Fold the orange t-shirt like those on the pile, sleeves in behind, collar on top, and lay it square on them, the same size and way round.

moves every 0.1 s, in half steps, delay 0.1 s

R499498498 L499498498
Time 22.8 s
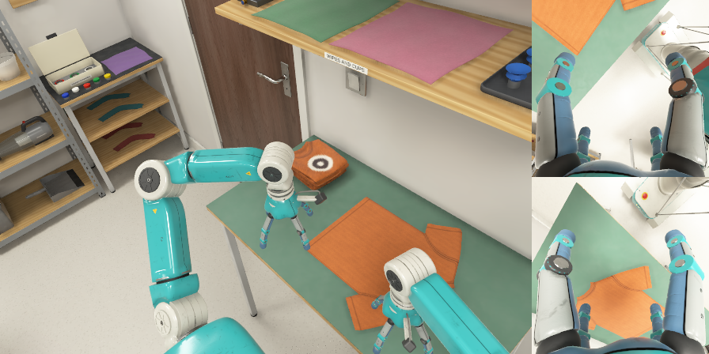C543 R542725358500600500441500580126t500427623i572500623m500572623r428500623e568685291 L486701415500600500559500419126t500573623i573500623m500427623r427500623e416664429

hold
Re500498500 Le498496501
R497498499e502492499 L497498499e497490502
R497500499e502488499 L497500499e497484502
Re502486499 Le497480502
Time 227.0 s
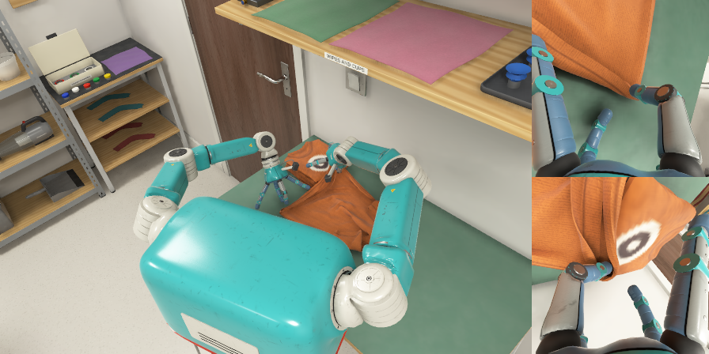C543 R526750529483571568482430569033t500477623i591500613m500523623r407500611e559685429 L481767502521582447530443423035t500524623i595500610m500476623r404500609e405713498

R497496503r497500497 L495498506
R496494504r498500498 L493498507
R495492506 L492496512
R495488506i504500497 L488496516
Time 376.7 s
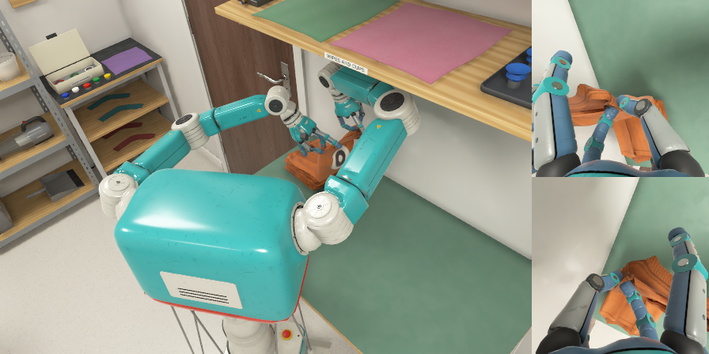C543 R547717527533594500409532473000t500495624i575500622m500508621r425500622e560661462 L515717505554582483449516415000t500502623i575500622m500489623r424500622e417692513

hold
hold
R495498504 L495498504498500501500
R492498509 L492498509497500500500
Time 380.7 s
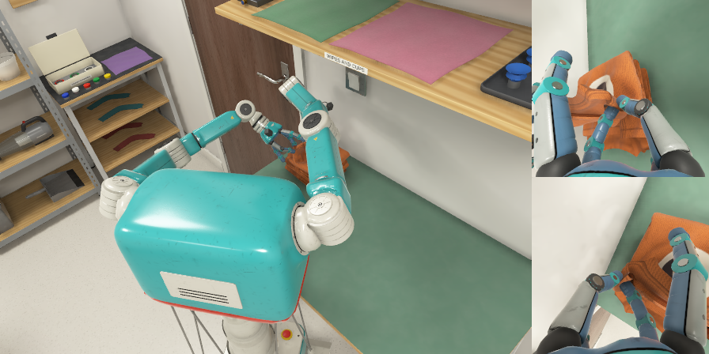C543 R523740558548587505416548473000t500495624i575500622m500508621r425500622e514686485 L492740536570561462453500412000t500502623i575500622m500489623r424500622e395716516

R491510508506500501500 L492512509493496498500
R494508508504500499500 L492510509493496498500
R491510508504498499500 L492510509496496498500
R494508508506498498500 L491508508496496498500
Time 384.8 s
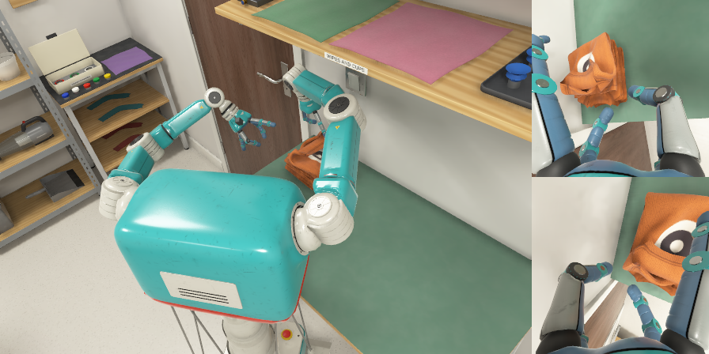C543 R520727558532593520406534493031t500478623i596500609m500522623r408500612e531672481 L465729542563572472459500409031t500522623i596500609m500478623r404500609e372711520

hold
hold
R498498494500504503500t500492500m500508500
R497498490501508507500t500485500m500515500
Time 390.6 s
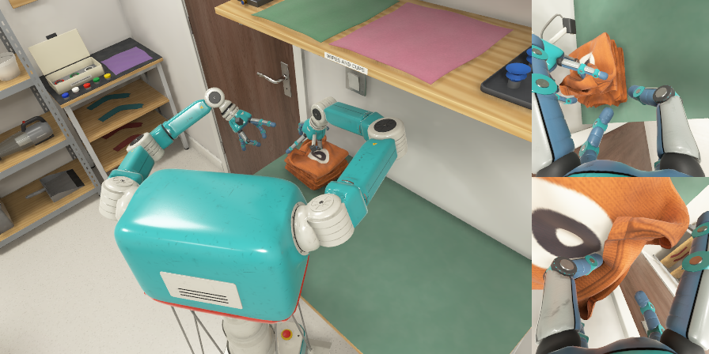C543 R506746554471587540449450570061t500463623i596500609m500537623r408500612e557686471 L466729542563572472459500409031t500522623i596500609m500478623r404500609e373711520

R491478508
R494480508
R492482506
R491484505
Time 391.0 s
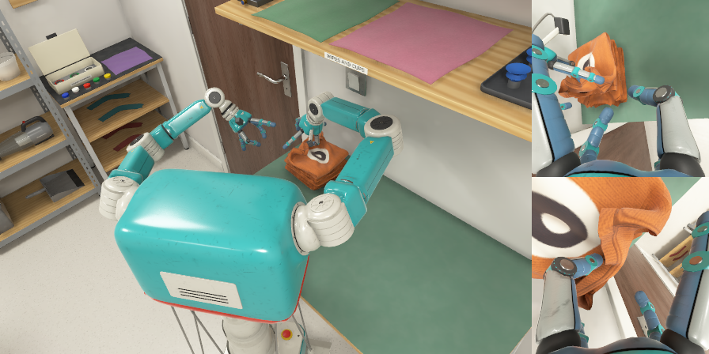C543 R504742556471587540449450570061t500463623i596500609m500537623r408500612e555685472 L465729542563572472459500409031t500522623i596500609m500478623r404500609e373711520

R493486504
R495488504
R495490504
hold
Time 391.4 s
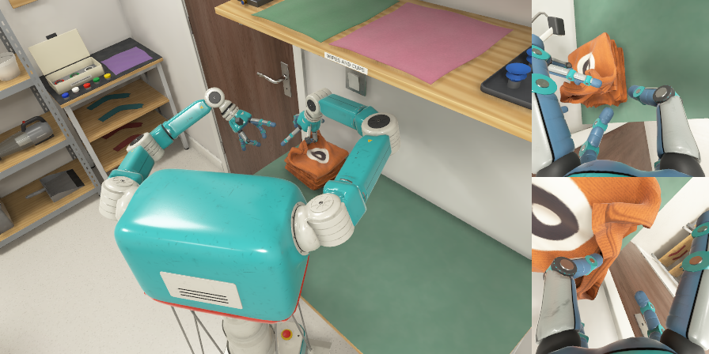C543 R503740557471587540449450570061t500463623i596500609m500537623r408500612e553684473 L465729542563572472459500409031t500522623i596500609m500478623r404500609e373711520

R499494498
hold
hold
hold
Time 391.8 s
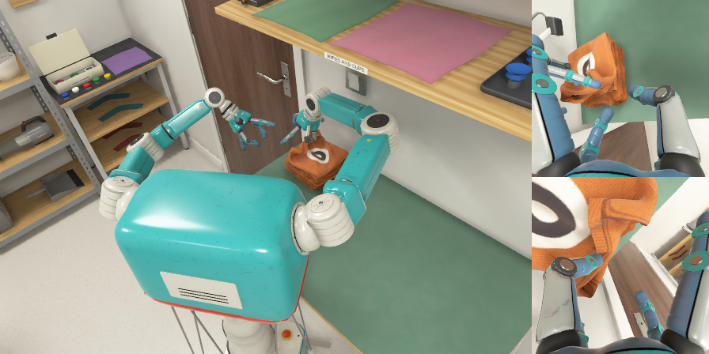C543 R503739557471587540449450570061t500463623i596500609m500537623r408500612e553684473 L465729542563572472459500409031t500522623i596500609m500478623r404500609e373711520

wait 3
R502494496
R504492492503498500500
R507490489504496502500
R510490487503496503500
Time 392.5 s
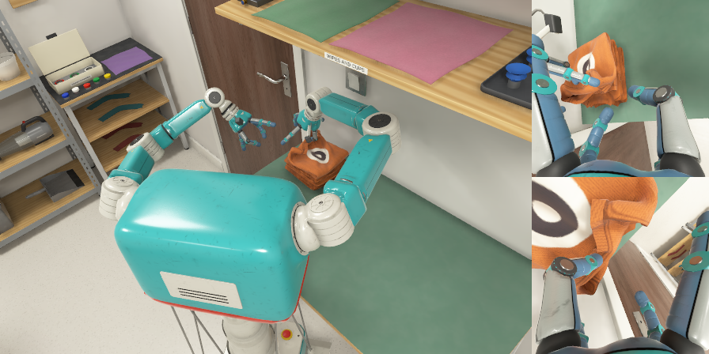C543 R504738556470586541448449569061t500463623i596500609m500537623r408500612e555684472 L465729542563572472459500409031t500522623i596500609m500478623r404500609e373711520

R511490485503496503500
R513490484504496502500
R514492483505496503500
R517494483504494505500e525498480
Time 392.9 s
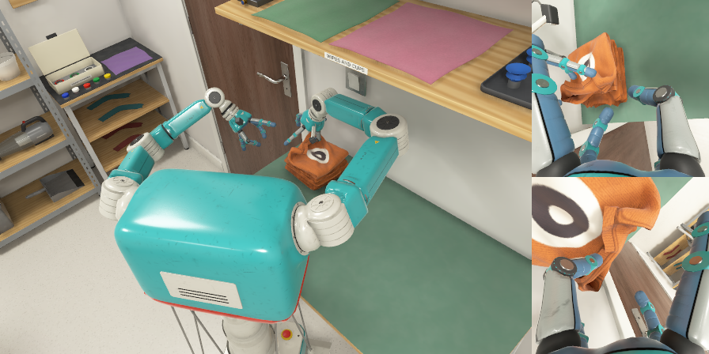C543 R506737553467584542447446566061t500463623i596500609m500537623r408500612e560684468 L465729542563572472459500409031t500522623i596500609m500478623r404500609e373711520

R522498482505492506500
R528502484508490506500
R534506485508488506500
R534506487508488506500
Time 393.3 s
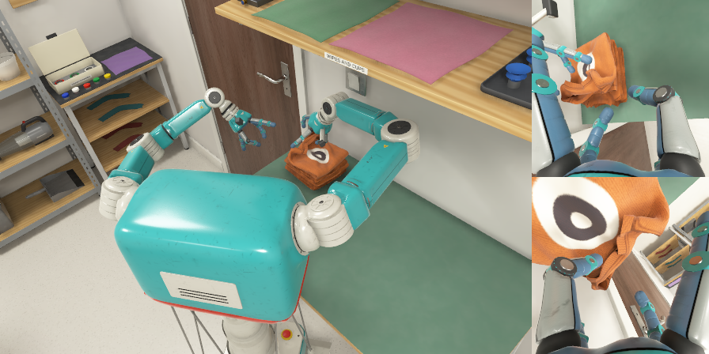C543 R512738550460580544445441559061t500463623i596500609m500537623r408500612e566686463 L466729542563572472459500409031t500522623i596500609m500478623r404500609e373711520

R528506493506488508500
R523508496506488508500
R516508500507492505500
R508508504505496503500
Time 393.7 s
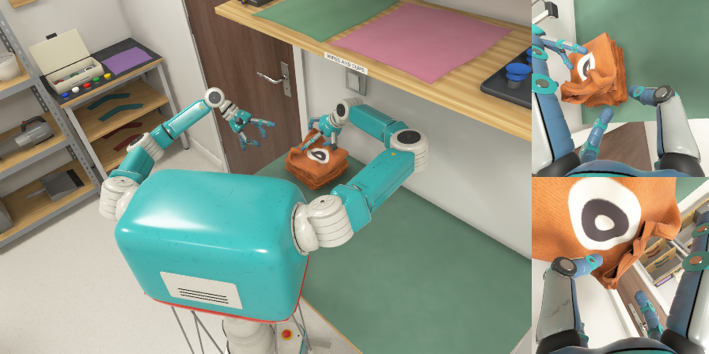C543 R517740550453576544444435552061t500463623i596500609m500537623r408500612e569691459 L466729542563572472459500409031t500522623i596500609m500478623r404500609e373711520

R502508509
R498510510501498502500
R495508509501496502500
R495508509
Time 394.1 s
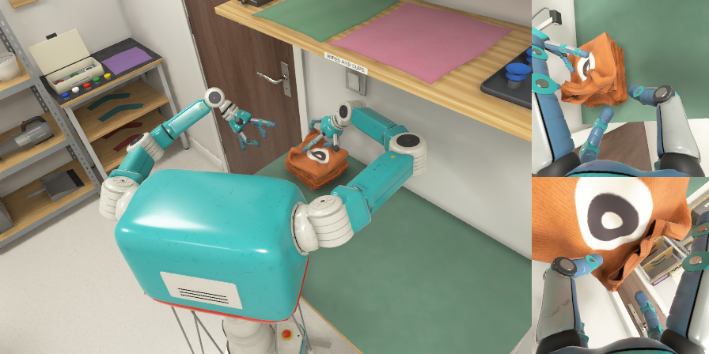C543 R517742552451575544444434549061t500463623i596500609m500537623r408500612e568694461 L465729542563572472459500409031t500522623i596500609m500478623r404500609e373711520

R495506509501498502500
R494504508
R495502504
R498498501
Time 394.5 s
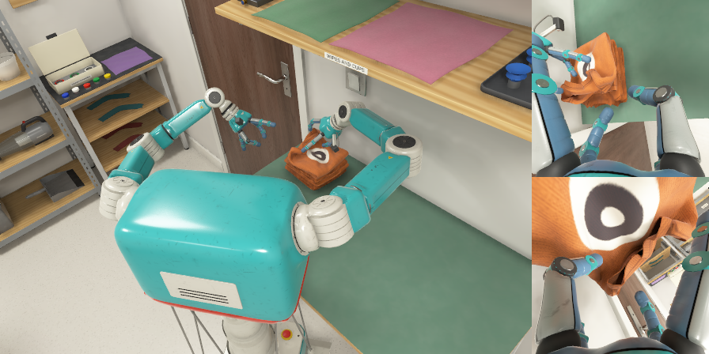C543 R516744554450574544444433548061t500463623i596500609m500537623r408500612e566696462 L465729542563572472459500409031t500522623i596500609m500478623r404500609e373711520

hold
hold
R496498501
R493498504
R490500506
